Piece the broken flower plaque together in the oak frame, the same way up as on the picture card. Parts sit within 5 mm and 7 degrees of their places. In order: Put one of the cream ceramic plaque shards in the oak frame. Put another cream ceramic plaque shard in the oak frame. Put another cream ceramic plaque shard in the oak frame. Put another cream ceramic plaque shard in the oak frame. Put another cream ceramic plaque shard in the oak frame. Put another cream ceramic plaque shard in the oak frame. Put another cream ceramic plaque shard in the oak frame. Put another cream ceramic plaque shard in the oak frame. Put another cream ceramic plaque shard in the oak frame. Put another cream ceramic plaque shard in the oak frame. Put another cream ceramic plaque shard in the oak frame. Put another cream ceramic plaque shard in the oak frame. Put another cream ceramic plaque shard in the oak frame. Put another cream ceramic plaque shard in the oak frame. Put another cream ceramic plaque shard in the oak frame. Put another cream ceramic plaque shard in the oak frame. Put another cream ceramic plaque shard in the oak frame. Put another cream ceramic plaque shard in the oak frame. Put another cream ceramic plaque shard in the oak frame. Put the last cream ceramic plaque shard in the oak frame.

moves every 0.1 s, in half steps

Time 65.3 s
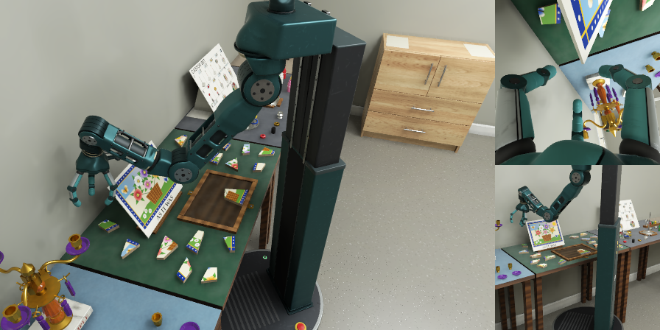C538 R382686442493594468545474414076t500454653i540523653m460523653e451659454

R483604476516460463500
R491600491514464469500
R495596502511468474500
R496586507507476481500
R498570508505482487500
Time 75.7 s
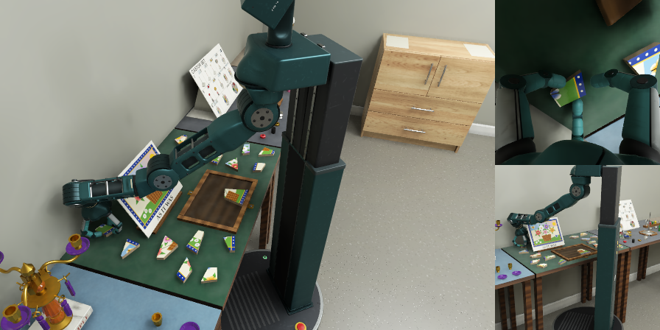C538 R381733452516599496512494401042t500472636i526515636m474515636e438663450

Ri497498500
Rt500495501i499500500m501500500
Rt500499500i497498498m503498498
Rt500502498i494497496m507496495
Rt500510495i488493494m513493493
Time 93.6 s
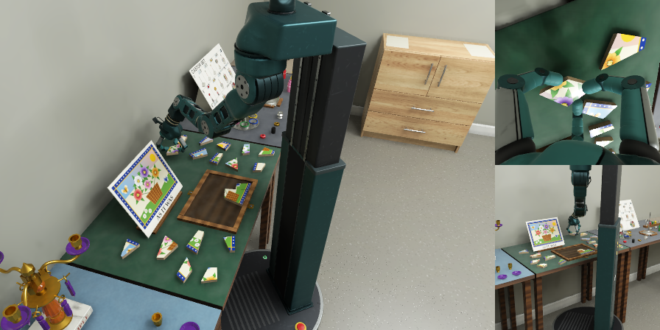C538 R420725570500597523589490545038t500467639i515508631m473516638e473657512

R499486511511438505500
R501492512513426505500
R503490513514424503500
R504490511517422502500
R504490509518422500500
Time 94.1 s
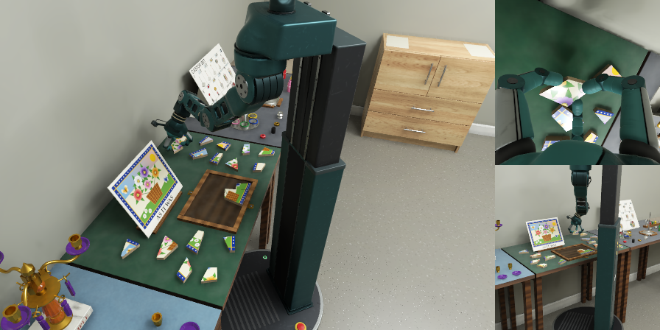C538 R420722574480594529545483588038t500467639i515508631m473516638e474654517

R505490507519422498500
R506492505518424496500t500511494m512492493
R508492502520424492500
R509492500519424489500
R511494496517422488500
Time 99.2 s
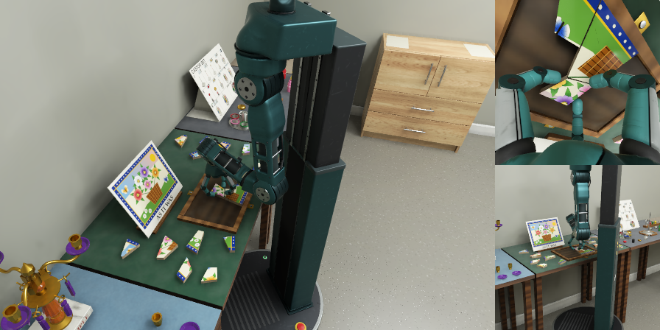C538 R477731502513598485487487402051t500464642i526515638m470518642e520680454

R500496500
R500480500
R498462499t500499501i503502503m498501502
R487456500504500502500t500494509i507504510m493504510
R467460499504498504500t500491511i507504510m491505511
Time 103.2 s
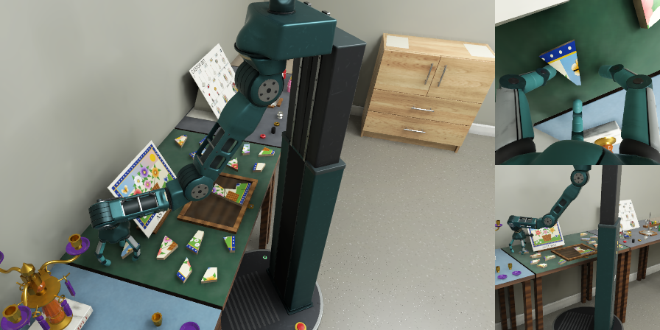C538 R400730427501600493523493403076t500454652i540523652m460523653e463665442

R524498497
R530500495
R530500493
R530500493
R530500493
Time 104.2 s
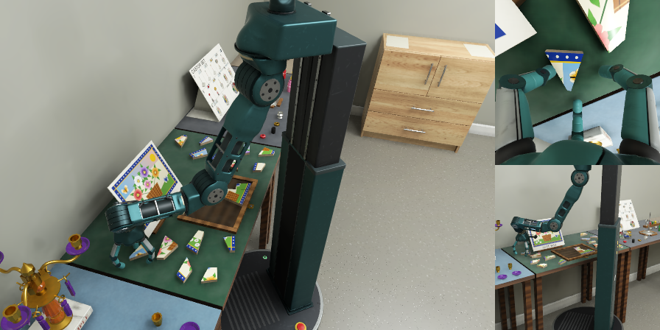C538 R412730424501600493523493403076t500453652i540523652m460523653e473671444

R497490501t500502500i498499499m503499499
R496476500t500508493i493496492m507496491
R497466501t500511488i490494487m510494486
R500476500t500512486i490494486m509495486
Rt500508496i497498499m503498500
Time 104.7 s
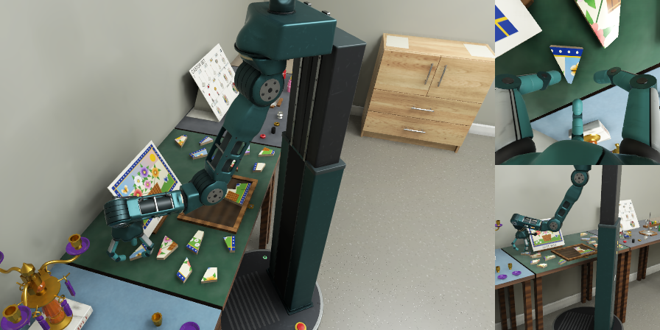C538 R412725424501600493523493403053t500465641i530517641m470517640e472671443

Rt500498502i500500498m501500498
Rt500498500i499499497m501499497
Rt500500496
R500498500t500503496i499499499m501500499
Rt500505498i494497498m506497498
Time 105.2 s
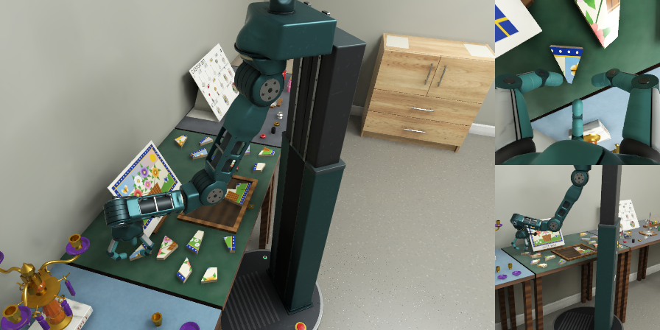C538 R412725424501600493523493403048t500467638i528516637m472516637e472671443

R500492500t500501499i500500499m501499499e498492499
R500482500t500502499i495497497m505497497e498480499
R500468500t500499499i503501500m497502500e500466500
R500458500e500458500
R500446500e498454499
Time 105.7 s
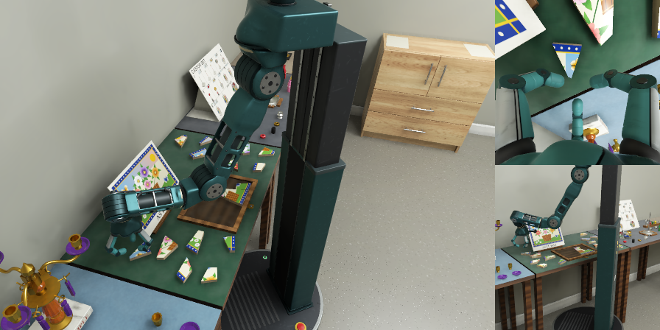C538 R412719424501600493523493403044t500469637i526515636m474515636e472665443

R500444500e498454499
R500450500e498454499
R500456500e500454500
R500454500e500454500
R500454500e500454500
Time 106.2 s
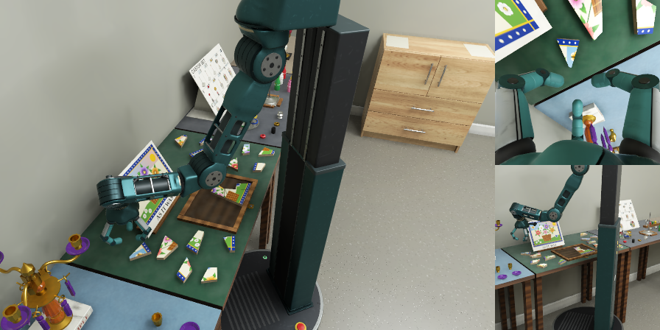C538 R412707424501600493523493403047t500468637i527516636m472516636e472653443

R500454500e500454500
R500456500e500454500
R500456500e500454500
R500456500e500454500
R500454500e500454500
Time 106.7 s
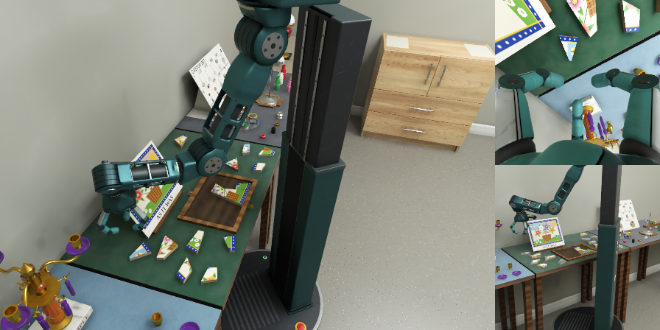C538 R412694424501600493523493403047t500468637i527516636m472516636e472641443

R500454500e500454500
R500460500e500454500
R500470500e500458500
R500484500e500474500
hold
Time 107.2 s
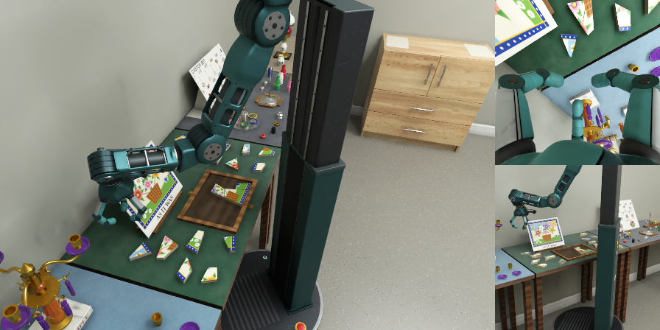C538 R412685424501600493523493403047t500468637i527516636m472516636e472631443

hold
hold
hold
R501508503500490500500
R502522505502478501500
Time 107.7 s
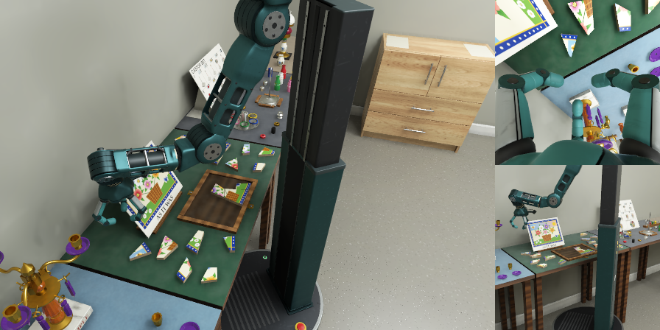C538 R412686424502600493525493404047t500468637i527516636m472516636e472631444

R505552512504460500500
R508576515504446502500
R509594518504436502500
R509600518504432504500
R511602519504430504500
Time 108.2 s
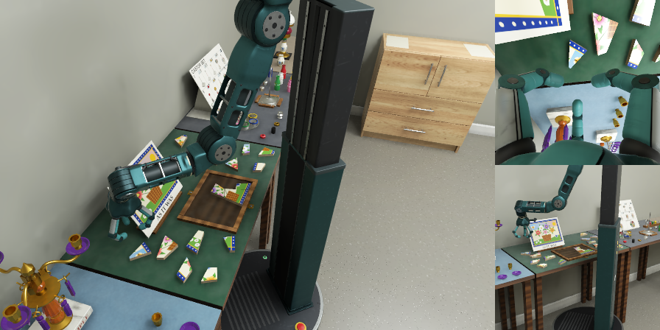C538 R413705428503600498566496425047t500468637i527516636m472516636e480635448

R511600519502432505500
R509592518500438504500
R506580514500448504500
R505558512500462504500
R503536508501476503500
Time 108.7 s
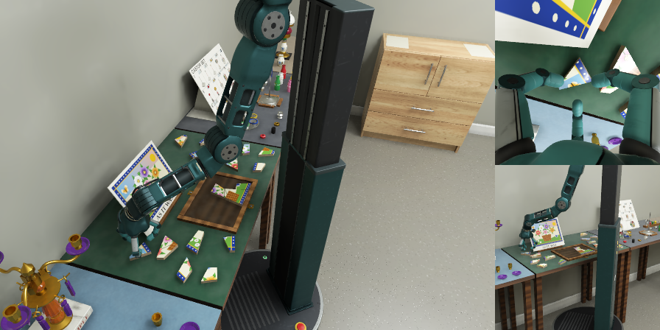C538 R415726432501600500594499466047t500468637i527516636m472516636e483637451

R501516503
R500504500499496502500
hold
hold
R500508500
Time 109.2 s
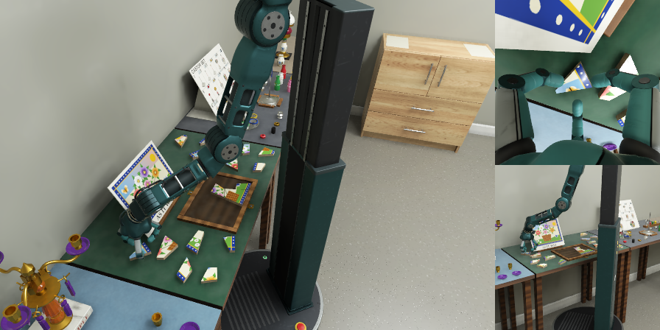C538 R415728432500600500596500471047t500468637i527516636m472516636e484637452

R502516501
R500520500
R500518500
R500512500
R500508500
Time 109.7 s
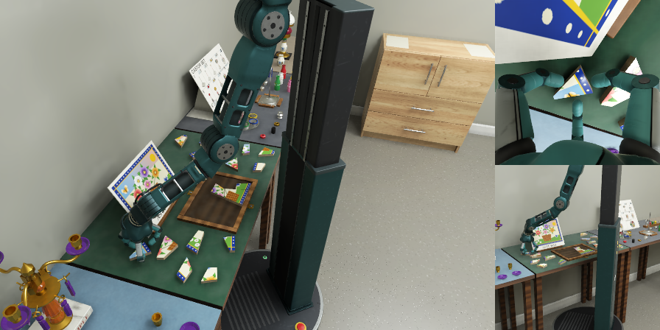C538 R416733432500600500596500471047t500468637i527516636m472516636e481636451

hold
hold
hold
Rt500504500i496498501m504498501
hold
Ri496498500m504498500
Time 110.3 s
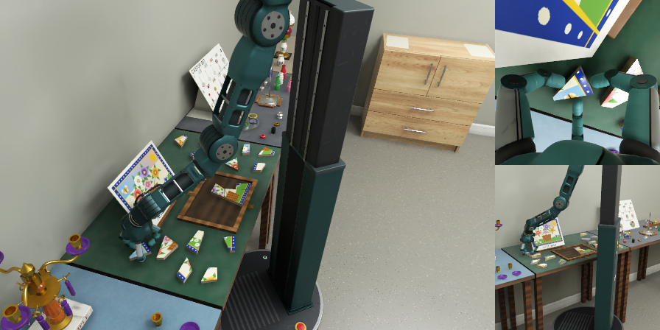C538 R416733432500600500596500471042t500471637i525515637m475515637e480636450

Rt500505500i495497500m505497500
Rt500500499i499499499m501500499
Rt500502499i496498498m504498498
Rt500501500i498499500m502499500
Rt500501500i498499499m502499499
Rt500504498i494497497m506497497
Rt500506496i491495494m509495494
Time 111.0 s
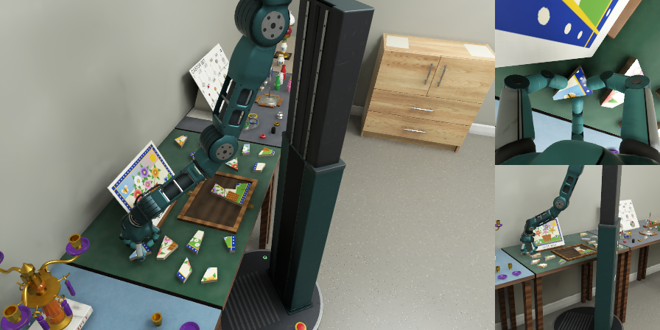C538 R416733432500600500596500471033t500474636i521512636m479512636e480636450

hold
Ri491495494
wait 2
R498480499
R500460500500502500500
R513456502500510500500
R528464503500522500500
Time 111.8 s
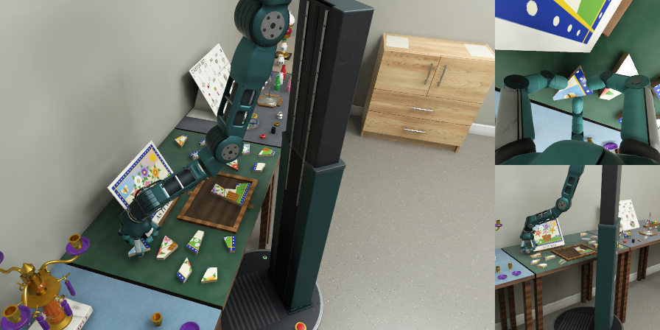C538 R416727432500600500595500468033t500475636i521512636m479512636e485638452

R547472508500542500500t500507496i489494494m511494494
R564478515500560500500
R576486523501572498500
R577488530501578498500i489494493m511494493
R573490537501578498500
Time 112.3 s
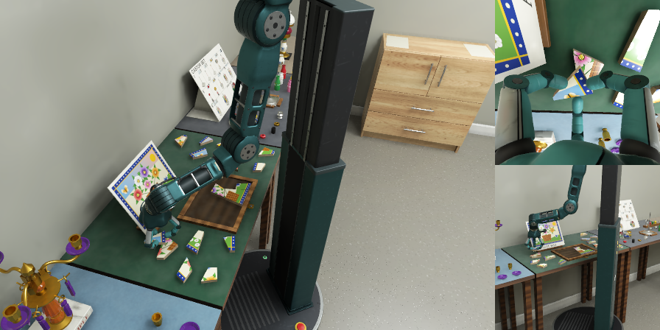C538 R432722437500600500567500425032t500475636i521512636m479512636e496640456

R570494544500578500500
R565496549498578499500
R562496551499578497500
R556498553501578498500
R551500555501576498500
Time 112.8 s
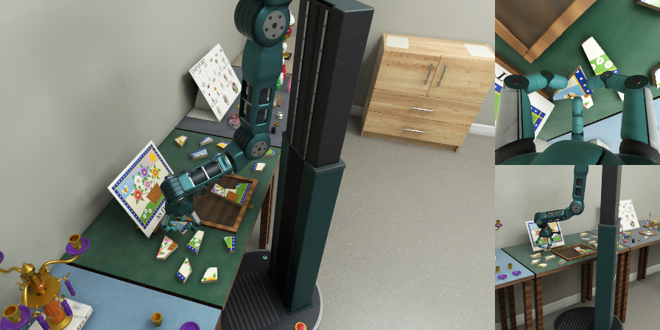C538 R449720449499600500504500400032t500475636i521512636m479512636e504641462

R544502556501576498500
R539504556501576498500
R533506555501578498500
R527508554500578500500
R517510551500576500500
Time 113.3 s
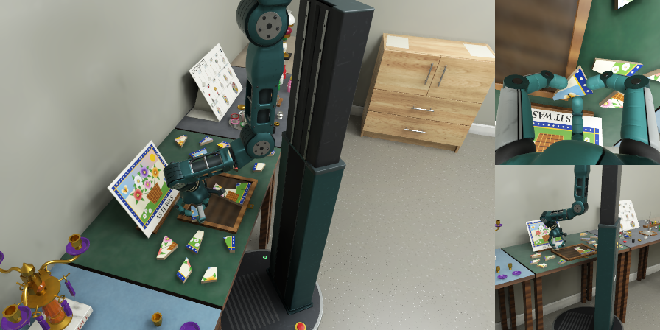C538 R458722463500600500439499420032t500475636i521512636m479512636e508641464

R511514546501574498500
R502514537501568498500
R496514530500560500500
R495512520500544500500
R496510512500526500500
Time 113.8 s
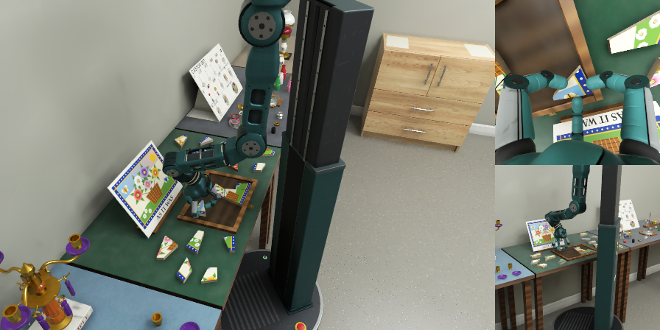C538 R459725472500600499406500465032t500475636i521512636m479512636e503641464

R497506505502512501500
hold
hold
hold
R500504500
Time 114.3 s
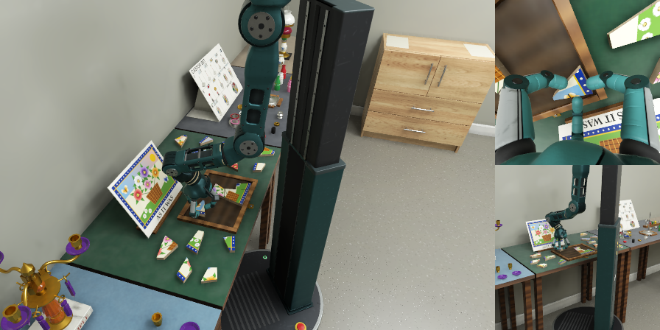C538 R459726473499600500405500470032t500475636i521512636m479512636e502641464

R500510500
R498514499
R499514497
R501514498
R500514500
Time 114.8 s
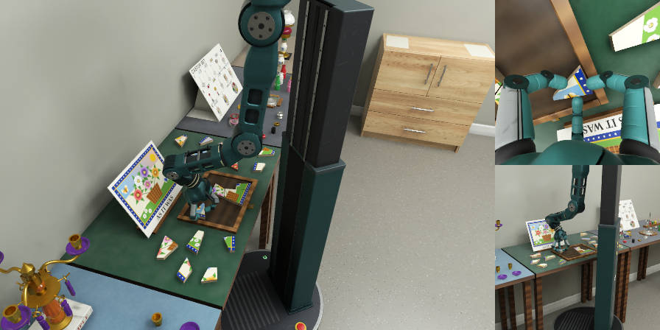C538 R459729472500600500405500470032t500475636i521512636m479512636e500641464

R499512502
R500510500
hold
R500502500t500505498i492495495m508495495
Rt500502499i497498498m503498498
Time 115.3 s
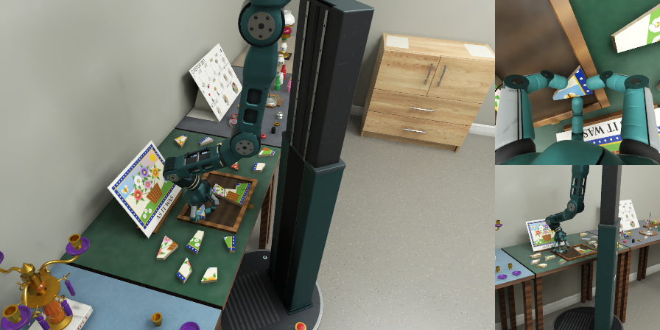C538 R458731472499600500405500470032t500475636i521512636m479512636e499641464

Rt500499500i501500500m499500500
Rt500498500i501501500m499501500
Ri502501500m498501500
Ri503502500
R500500500499500497500
hold
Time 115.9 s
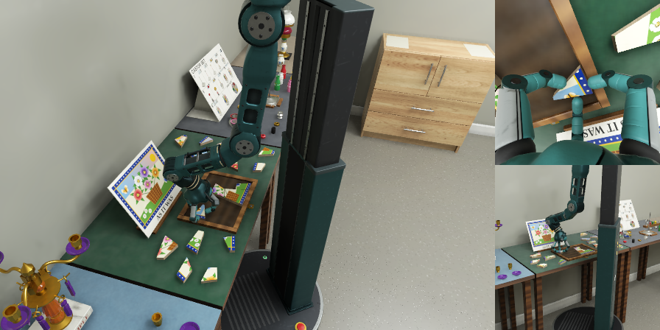C538 R459731473500600500405500470037t500473636i523513636m477513636e499641464

R500500500500500500500
hold
Rm499500500
R500498500t500498500i502501500m497502500
R500492500t500495500i504502500m495503500
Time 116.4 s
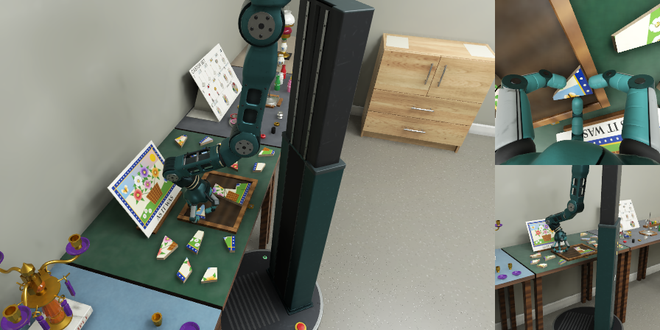C538 R459731473500600500405500470038t500472636i524514636m477513636e499641464

R501484498t500498500i502501500m498501500
R498480486t500496502i504502502m497502502
R497480467497502501500
R492482436493506501500
R490484408490508502500
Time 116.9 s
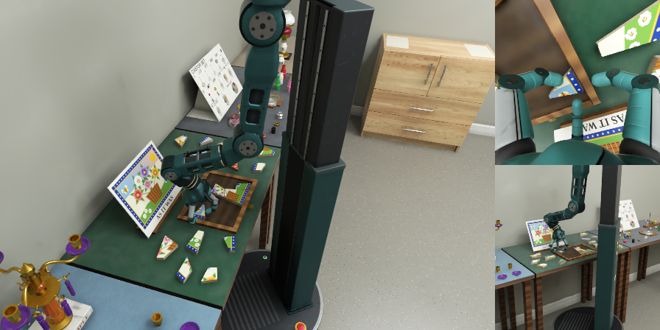C538 R458727466500600498404499472049t500467638i529516638m472516638e501641463

R488488391489508504500
R487492384487508503500
R488494382487508503500
R486498381487510503500
R486502381487510504500
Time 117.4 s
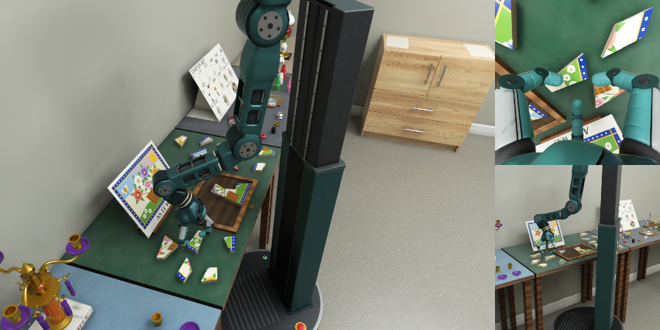C538 R455725437497599490402494479050t500467638i529517638m472516638e497641460

R488506382487510504500
R490508392487508503500
R490510408490506502500
R491510433492504503500
R494508459495504502500
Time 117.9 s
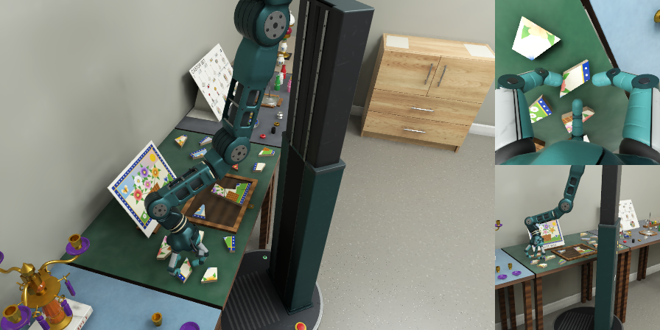C538 R452727412493598482402490486050t500467638i529517638m472516638e488638451

R498504481
hold
hold
hold
R499508502
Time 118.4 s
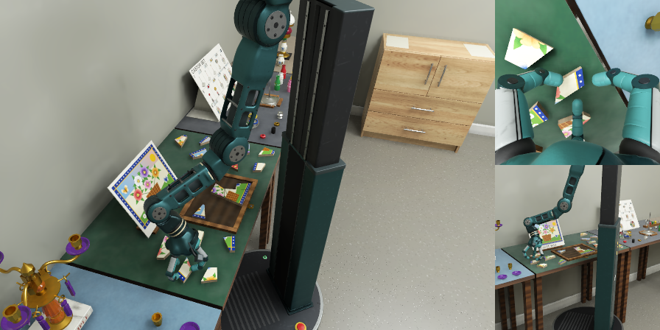C538 R452727409492598481401490487050t500467638i529517638m472516638e487638450

R497516501497500501500
R497522501
R500522500
R500516500
R500510500
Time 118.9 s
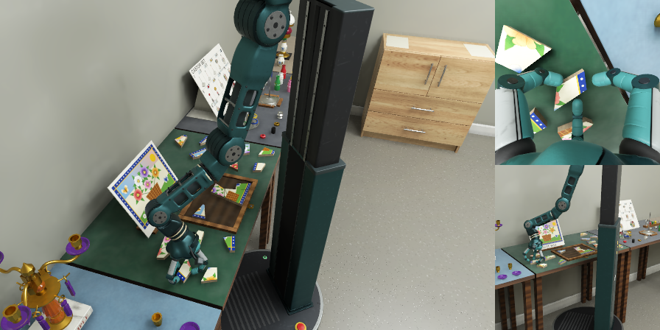C538 R452732409492598480401489487050t500467638i529517638m472516638e485637449

hold
hold
hold
Rt500505498i496498498m504498498
hold
hold
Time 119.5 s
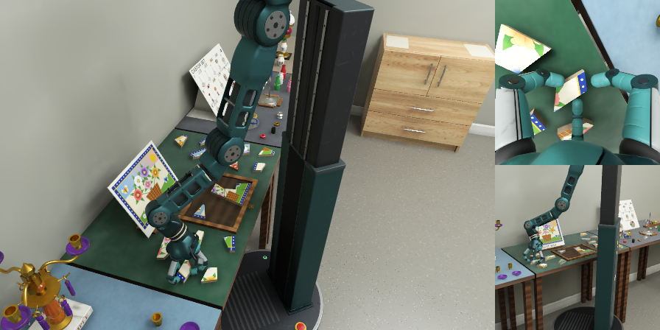C538 R452733410492598480401489487046t500469637i527516637m473515637e484637448

Ri496498500m504498500
hold
Rt500501500m502499500
Rt500501500i495497500m500500499
hold
